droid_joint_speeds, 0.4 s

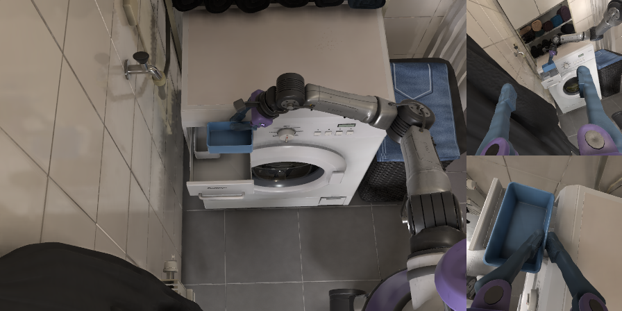R joints -18 58 36 105 -114 71 -5, 449 -592 156, 64 0 -77, -1 -100 -1, 2. L joints 44 22 -16 109 -72 74 -45, 447 60 397, -6 -100 -7, -98 8 -20, 100. Torso joints 170. Camera 424 41 1458, 2 -38 -92, -100 2 -3

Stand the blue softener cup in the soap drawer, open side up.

[0.02, -0.01, -0.09, 0.00, -0.04, -0.06, 0.03, 1.00, 0.00, 0.00, 0.00, 0.00, 0.00, 0.00, 0.00, 0.00, 0.000]
